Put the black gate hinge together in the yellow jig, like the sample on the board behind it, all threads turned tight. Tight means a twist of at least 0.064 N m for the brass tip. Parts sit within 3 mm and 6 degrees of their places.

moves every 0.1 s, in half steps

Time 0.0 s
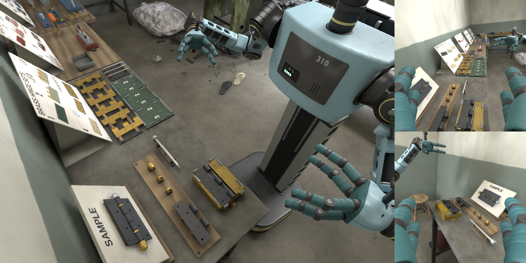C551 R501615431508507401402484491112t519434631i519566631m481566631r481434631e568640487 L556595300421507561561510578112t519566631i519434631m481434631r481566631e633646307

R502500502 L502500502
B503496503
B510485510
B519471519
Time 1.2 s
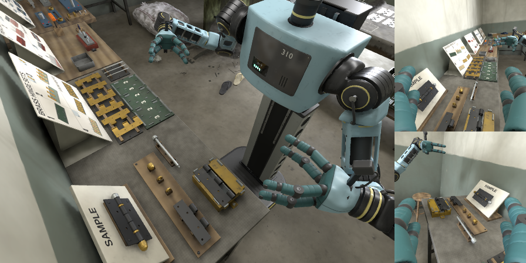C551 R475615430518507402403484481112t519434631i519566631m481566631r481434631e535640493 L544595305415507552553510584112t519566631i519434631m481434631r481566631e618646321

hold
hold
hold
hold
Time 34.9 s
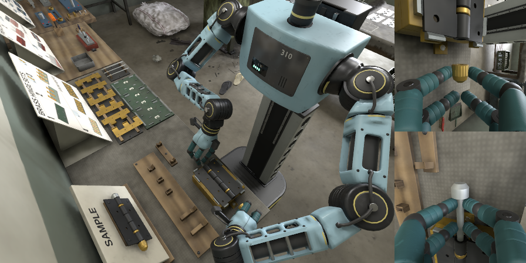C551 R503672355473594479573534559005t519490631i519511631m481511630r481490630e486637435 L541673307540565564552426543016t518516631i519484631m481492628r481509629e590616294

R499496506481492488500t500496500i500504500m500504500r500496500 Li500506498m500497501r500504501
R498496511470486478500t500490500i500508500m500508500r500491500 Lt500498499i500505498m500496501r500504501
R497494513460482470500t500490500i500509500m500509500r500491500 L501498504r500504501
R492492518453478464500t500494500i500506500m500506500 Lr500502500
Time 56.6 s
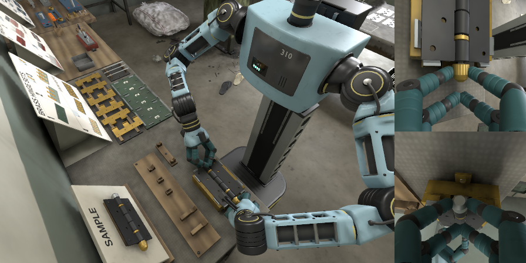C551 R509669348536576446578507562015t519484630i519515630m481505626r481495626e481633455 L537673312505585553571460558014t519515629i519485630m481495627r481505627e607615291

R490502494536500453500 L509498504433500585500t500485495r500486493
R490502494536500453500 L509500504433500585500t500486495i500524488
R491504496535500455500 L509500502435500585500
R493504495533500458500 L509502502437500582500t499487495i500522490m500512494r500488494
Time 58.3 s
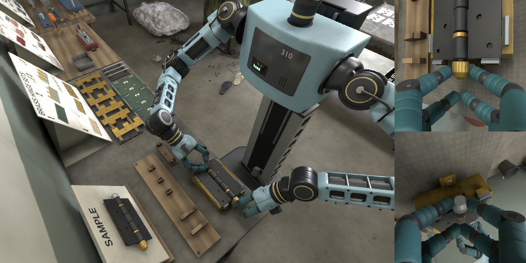C551 R507669347565570470571458557015t519484630i519515630m481505626r481495626e480632440 L538673311440580500567550554018t519518631i519483631m481493628r481507628e638599295

R510498510467500542500 L495496503562502422500e407552472
R510498510465500545500 L494494508567504417500
R510500510463500545500 L491492506571502414500t499500500i500498500m500493502r500508502
R510500510463500545500 L491494504570502412500m500491502r500509502
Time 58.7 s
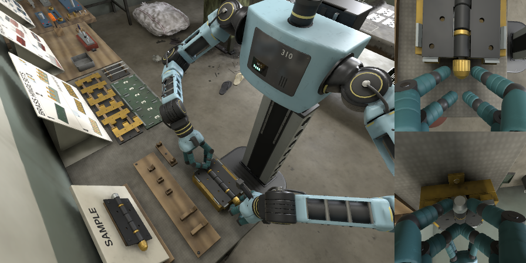C551 R508669348545577454578492562014t518484630i519515630m481505626r481495626e480632449 L538674311485592536577488563025t519521631i519480631m481488628r481512629e621608291

R512502509461500546500 L493494504570502412500t500501500m500492502r500509502
R512502509463498545500 L493496504569502415500t500496501i500505500m500500502r500500502
R510502508468498540500 L495498503559502425500r500497501
R508500506474498531500 L497498505544502443500t500495501i500505500
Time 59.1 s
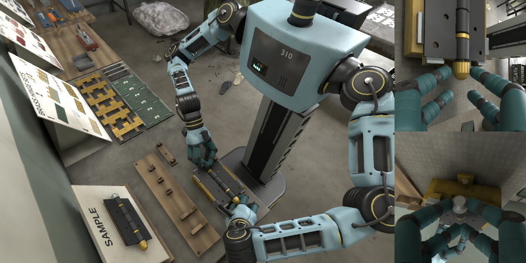C551 R509669349525574438576525560014t518484630i519515630m481505626r481495626e481633458 L538673312525567570557431545020t518519632i519482631m481483631r481517631e596618293

R505500503489500513500 L499498504517502476500t500498499i500503499m500502499r500497499e447500512
R502500502503500495500 L501496504492500508500t500494497i500509496m500508496r500492496
R497500497517500476500 L505496503465500543500t500493496i500513495m500511495r500489495
R495498495526500463500 L507496505448500567500t500493497i500513495m500510496
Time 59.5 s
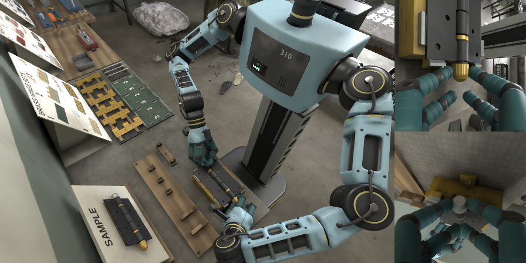C551 R509669349524574437576527560014t518484630i519515630m481505626r481495626e481633458 L537673312527565571555429544016t518516630i519484631m481490628r481510628e594616293

R492500494533500458500 L507496505437500582500t500491496i500517492m500510495r500490495
R492500494537500455500 L507494505434500587500t500489496i500519492m500509496r500491496
R490502494536500453500 L507496505432500587500t500487495i500520491m500510495r500490495
R490502494536500453500 L507496505434500587500t500486495i500522490m500512495r500488495
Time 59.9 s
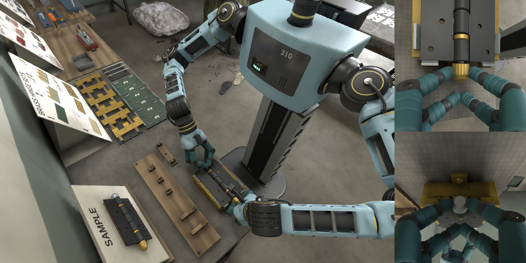C551 R508669348543577452579494562015t518484630i519515630m481505626r481495626e479632450 L537674312489591539577483562015t519516630i519485630m481494627r481506627e619608290

R491504496534500453500 L507498503436500586500m500511495r500489495
R493504495535500455500 L507498503437500584500t500487495i500521491
R495504495530498460500 L507498505445502574500t500488496i500520492m500509496r500491496
R495504497525498468500 L507498505454504560500i500519492
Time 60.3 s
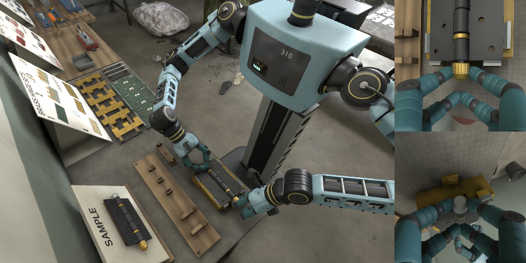C551 R507669347563571467573462557015t518484630i519515630m481505626r481495626e480632441 L537673312446584504570543557015t519516630i519485630m481494627r481506627e636599295

R498504498517500478500 L506498507470504542500t499489496i500518492m500508496r500492496
Lt499490497i500517493m500506497r500494497
R500502502503500497500 Lt500491497i500515494m500505498r500495498
Lt500492497i500514494m500504498r500496498
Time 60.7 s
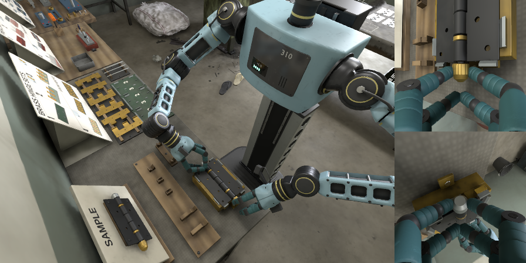C551 R507669347569567473568451554014t518485630i519515630m481505626r481495626e480632438 L537673312432573495562561549015t518516630i519485631m481494628r481506627e640597296

Lt500492498i500513495m500503499r500497499
Lt500493498
R503500503 L502498502502500498500t500495499i500508497m500502499r500498499
R503500503495500505500 L502498500506500490500t500499499i500502499m500501499r500499499
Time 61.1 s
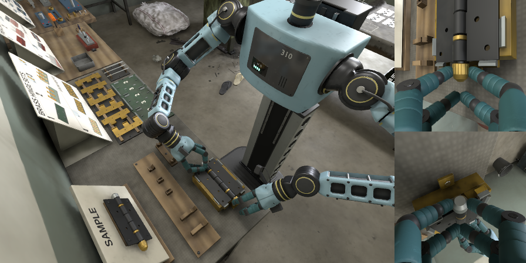C551 R507669347569567473568451554015t518485630i519515630m481505626r481495626e480632437 L537673312432573495562561549015t519516631i519484631m481493628r481506628e640597296

R505500503492500510500 L500498500514500480500t500502500i500499500m500499500r500501500
R505498505486500518500 L500498498524500470500t500504500i500497500m500497500r500503500
R506498507483500522500t501522490i499467480 L498498500530500460500t500504500i500496500m500496500r500504500
R506498507481500525500i499467480 L498498500535500455500
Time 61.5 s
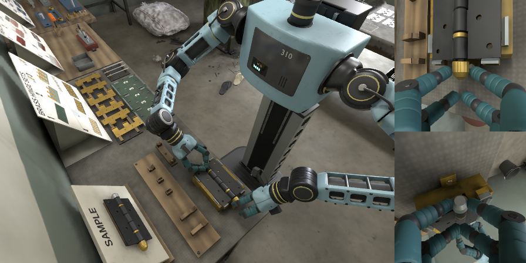C551 R507669347563571468572461557014t518485630i519515630m481505626r481495626e480632441 L537673311443582503569545556022t519520631i519481631m481491628r481509628e638598295

R506498507481500523500i499467480 L497496505535500455500t500499500i500501500m500495503r500506503
R505500505484500520500i499467480 L497494505532500462500t500492498i500513496m500506499r500494499
R505500505489500513500i499467480 L497496505523502474500t500496500i500505500m500496502r500504502
R503500503497500503500i499467480 L499498504506502492500t500499501i500499501m500496502r500504502
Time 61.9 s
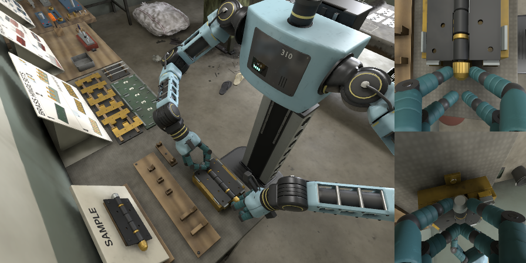C551 R508669347555574462576475560015t519484630i519515630m481505626r481495626e479632445 L537673312463591520577518562018t519518630i519484630m481490629r481510629e631602293

R500502502503500493500i499467480 L503500503490500510500t500493497i500511496m500507497r500493497
R498502500511500485500i499467480 L505500503478498528500t500485494i500524489m500521490r500479490
R498504498516500480500i499467480 L505500503468498540500t500484493i500526487m500523488r500477488
R498504498519500477500i499467480 L505500503465500545500t500486494i500524488m500516492r500485492
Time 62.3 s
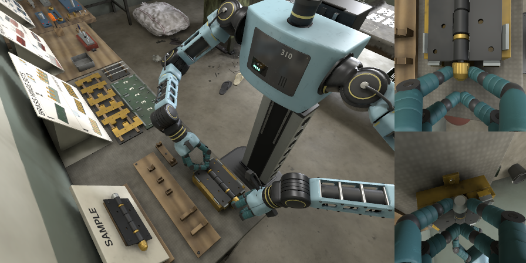C551 R508669347558573464575470559015t519484630i519515630m481505626r481495626e480632443 L537673312456589513575528560015t519516630i519485631m481495627r481506627e634600294

R498504498519500477500i499467480 L505498505465502545500t500488495i500521490m500513494r500488494
R498504500516500480500i499467480 L505498505470502540500t500489496i500519492m500511495r500490495
R498504500513500485500i499467480 L504498507478502532500t500490497i500518493m500510496r500491496
Ri499467480 Lt500491497i500517493m500509496
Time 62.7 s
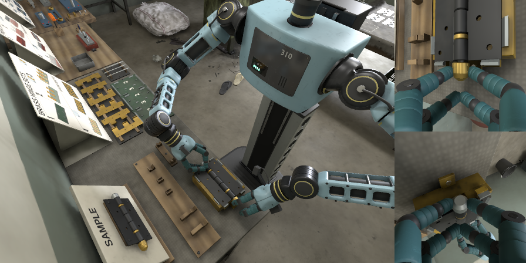C551 R507669347568568472569454555015t519484630i519515630m481505626r481495626e480632438 L537673312435576496564558551015t519516630i519485631m481495628r481506628e639598296

R500502502503500495500i499467480 Li500516493m500508496r500492496
Ri499467480 Lt499493498i500514494m500506497r500494497
Ri499467480 Lm500505498r500495498
Ri499467480 L500498502498500500500t500494498i500513495
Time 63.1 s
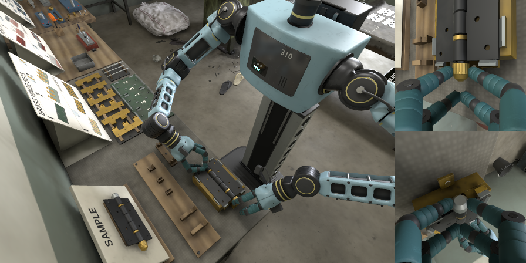C551 R507669347569567473568451555015t519484630i519515630m481505626r481495626e480632437 L537673312432573495562561550016t518516630i519484631m481494628r481507628e640597296

Ri499467480 Li500512495m500504498r500496498
Ri499467480
Lt500495499i500510496m500503499r500497499
L500500502506500490500t500498499i500505498m500501499r500498499
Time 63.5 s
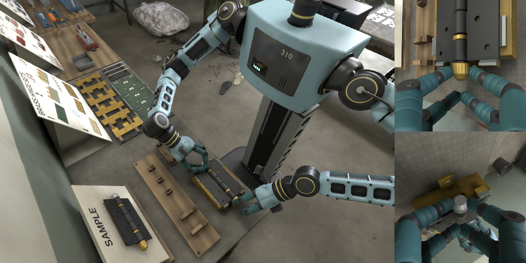C551 R507669347569567473568451555015t519484630i519515630m481505626r481495626e480632437 L537673312432573494562561549016t519516630i519484631m481494628r481507628e640597296

R503502503498500502500 L500498500517500478500t500501500i500499500m500499500r500501500
L498498498531498458500t500503500i500498500m500498500r500502500
R503500503497500505500 L498498498544500443500t500504500i500496500m500496500r500504500
R503500503495500505500 L496498501556500430500t500504500m500496500r500504500
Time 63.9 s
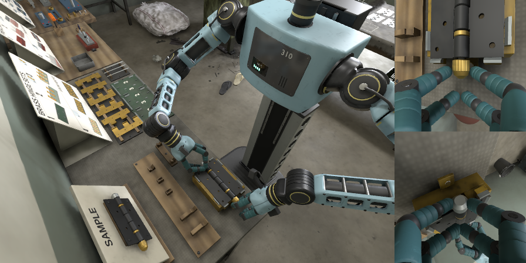C551 R507669347568568472569453555015t519484630i519515630m481505626r481495626e480632438 L538674311452587509573534559023t519520630i519481631m481491629r481510628e636599295

R503500503495500505500 L495496505563502424500t500502500i500497500m500491501r500508501
R503500503495500505500 L493494506566502419500t500500501m500490502r500509502
R503500503495500507500 L493494506568502419500m500491502r500508502e367558485
R503500503495500507500 L495496503565500417500r500506502e355552494
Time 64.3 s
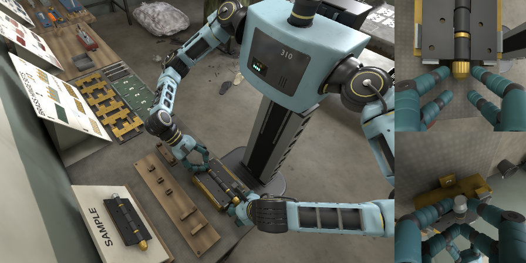C551 R507669347566569470571457556015t519484630i519515630m481505626r481495626e480632439 L537674312494589545575475561026t519521631i519479631m481481630r481518630e619609291

R503500503495500507500 L494498501565500417500
R503500503495500505500 L496498501558502423500t500501500
R503502503495500503500 L497498503547502436500m500499500
R503502503497500503500 L499500504531502456500t500495500i500505500m500504500r500495500
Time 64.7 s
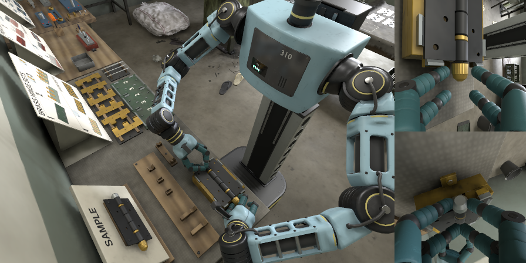C551 R507669347564570468572461557015t519484630i519515630m481505626r481495626e480632441 L537673312527565571556429543026t519522631i519479631m481480631r481521631e596616292

hold
L503500503499500496500t500495500i500505500m500504500r500495500
L504498501488500511500t500495500i500501500m500504500r500495500
R500502502502500498500 L504498501479500525500t500499500m500504500r500495500
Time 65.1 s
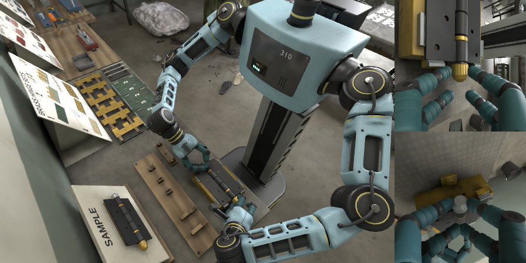C551 R507669347563571468572462558015t519484630i519515630m481505626r481495626e480632441 L537673312528564572554428543018t519516632i519481632m481485631r481514631e592617293

L505498503468500540500m500504501r500495500
R500502502503500495500 L505498503461500552500i500501499m500504500
R500502502503502495500 L505496503456500557500t499493497i500509497m500506497r500493497
R500502502503500495500 L505496503454498560500t499483493i500523490m500519490r500481490
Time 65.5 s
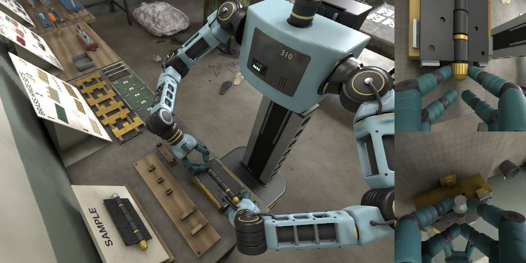C551 R507669347565570469571459557015t519484630i519515630m481505626r481495626e480632440 L538673312507584554571457556016t519515631i519482631m481491630r481508630e606613290

R500502502503500495500 L505498505454498560500t500476488i500534481m500529481r500471480
R500502502503500495500 L505498503456500559500t500476487i500536478m500527481r500473480
R500502502503500495500 L505498503456500559500t500477488i500536478m500526482r500474481
R500502502503500495500 L502498502454500560500i500537478r500474482
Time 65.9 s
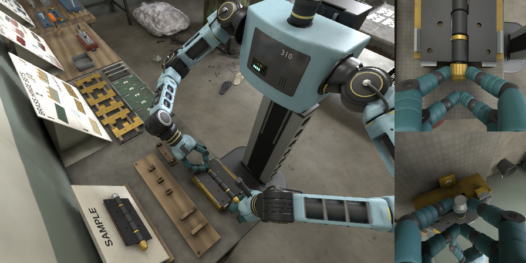C551 R507669347567568470570456556015t519485630i519515630m481505626r481495626e480632439 L537673312477593530578500563013t519512629i519483631m481494628r481504628e623607291

R500502502505500495500 L504498501454500560500
L504498501454500560500
R500502502505500495500 L504498501454500560500
Ri499466479 L502498502458500557500t499480490i500538476
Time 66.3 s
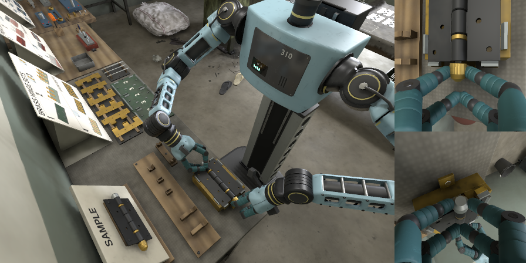C551 R507669347568568472569453555015t518485629i519516631m481505626r481495626e480632438 L537674312447584505571542557013t519511629i519482632m481494628r481504628e635600294

R500502502503500495500 L502498502466502547500
R502502502503500497500t501520491i499464478 L501496504477502534500
hold
L500496502
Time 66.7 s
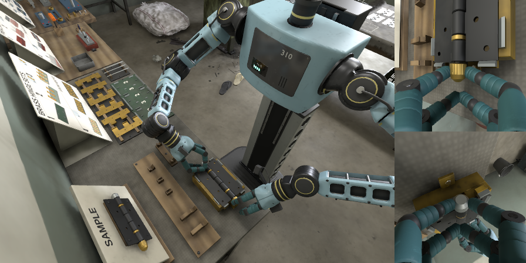C551 R507669346569567473568452555014t518487629i519517631m481505626r481495626e480632437 L537673312433574495562560550013t519511629i519482632m481494628r481504628e640598296

Rt501518492i499464477
hold
hold
Lt499481492
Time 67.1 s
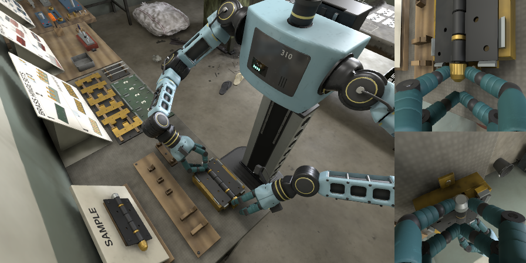C551 R507669346569567473569452555014t518487629i519516631m481505626r481495626e480632437 L537673312432574495562560550013t519511629i519482632m481494628r481504628e640598296

Rt501514494i499471484m500483490r500516490 Lt500485494i500531483m500520488r500480487
Rt500505498i500489496m500494497r500506497 Lt500495498i500511496m500507496r500493496
R503502503t500499500i500501500m500501500r500499500 Lt500501500i500499500m500499500r500501500
Rt500497500i500503500m500503500r500497500 L500496502498500502500t500503500i500497500m500497500r500503500
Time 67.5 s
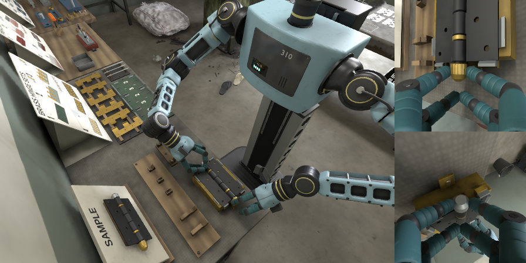C551 R507669347569567473568452555017t518485629i519518631m481507627r481493627e480632437 L537673312432573495562561550017t519514629i519481632m481492628r481506628e640598296

R503502503t500497500i500503500m500503500r500497500 Lt500504500i500495500m500495500r500505500
Lt499507501i500495499m500490502r500512502
Lt499509501i500498499m500489502r500512502
Lt499506501i500500499m500491502r500510502
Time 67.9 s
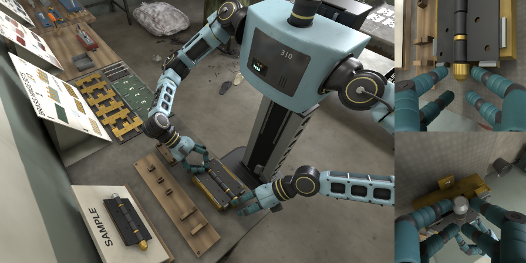C551 R507669347569567473568451554022t518482629i519521631m481509627r481491627e481632437 L537673312432573495561561550030t519522630i519477631m481483630r481516630e640597296

Lt500501501r500506502
Li500501500m500497501r500504501
Rt501500500 L502500502m500498501
R501498504498500502500 L502500502502500498500
R501498504495500505500 L502500500505500493500
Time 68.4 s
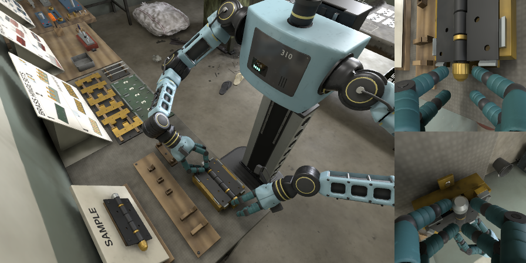C551 R507669347569567473568451554023t518482629i519521631m481509627r481491627e480632437 L537673312432573495561561550028t519522631i519478631m481479631r481521631e640597296

R502496508491500512500 L502498498511500483500
R500496510484500520500 L503496495520500473500
R499492515478500528500 L505492495530500462500
R498486517471500535500t499501500e490490556 L507486494537500455500
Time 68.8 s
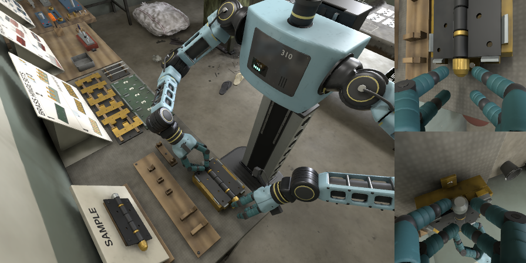C551 R507669348562571468573463558023t519482629i519521631m481509627r481491627e480632442 L538673311442582502569547555028t519522631i519478631m481478631r481522631e638597295

R493476524469500536500e488484562 L507474496538500452500
R490466529473500535500t500494502i500506500m500513503r500488503 L509460494537502455500t500506500i500494500m500494500r500506500
R486448530486500530500t500486502i500512500m500521504r500479504 L510442490527502465500t500511500i500489500m500488500r500511500
R484430528500498529500m500520503r500480503 L512426483517502474500
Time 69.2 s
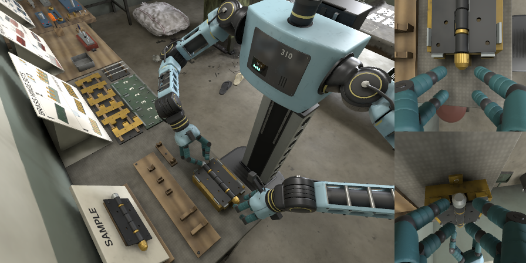C551 R505664351546577456578488562033t518476631i519526631m481518629r481481629e477629452 L540667310464591521577516562038t519528631i519473631m481474631r481526631e634599293

R481414527511498528500t500491501m500514502r500486502 L515414474510500479500
R480410529517498529500 L516410470508498482500m500497500r500503500
R480418527519498529500i500502500m500504500 L516418470507498484500
R481432527518498525500 L512434473505500487500
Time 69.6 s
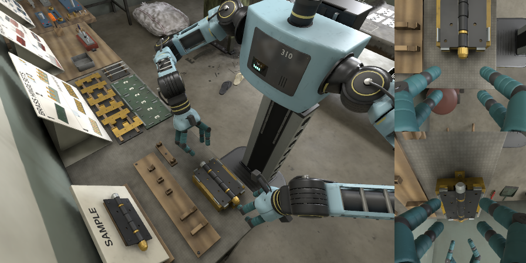C551 R501651355535585461579497562048t518468631i519532631m481531631r481468631e472621451 L542655305473593525578505562049t519533631i519467631m481467631r481532631e633596292

R488456517512498518500r500499500 L508458482502500489500
hold
R499494504 L502492500
hold
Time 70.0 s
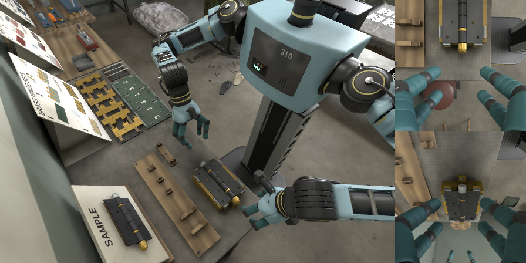C551 R499644358526591467578500562049t518467632i519533631m481533631r481467631e470618448 L544648302479594527578500562049t519533631i519467631m481467631r481532631e632595292

L503498503500500500500
L502500502
hold
L500500502
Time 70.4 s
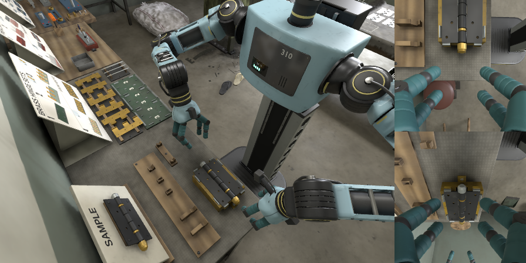C551 R499645358526591467578500562049t518467632i519533631m481533631r481467631e470618448 L544648302479594527578500562049t519533631i519467631m481467631r481532631e632595292

hold
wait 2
L498500502
hold
hold
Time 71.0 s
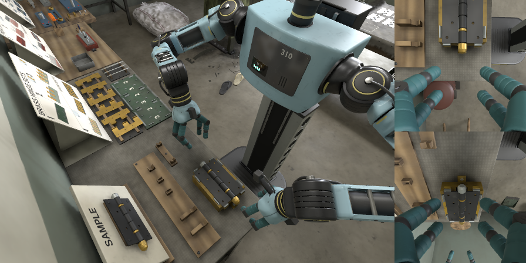C551 R499645358526591467578500562049t518467632i519533631m481533631r481467631e470618448 L543648302479594527578500562049t519533631i519467631m481467631r481532631e632596292

hold
hold
hold
hold
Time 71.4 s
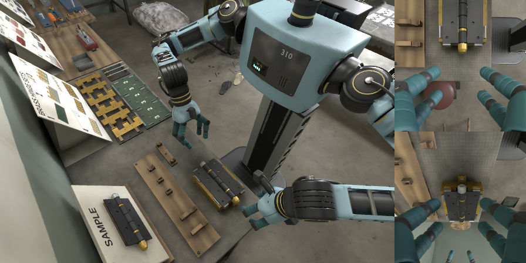C551 R499645358526591467578500562049t518467632i519533631m481533631r481467631e470618448 L543648302479594527578500562049t519533631i519467631m481467631r481532631e632596292

hold
hold
